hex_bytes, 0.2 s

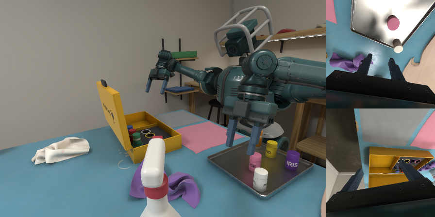R -57 172 912, -33 86 -38, 76 0 -65, 100. L 185 229 390, -22 96 -18, 62 0 -78, 46. Base. Camera 338, -2 29 96, 100 6 0

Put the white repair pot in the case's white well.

8008008008008008001788819A48237F38117CD94F800800800
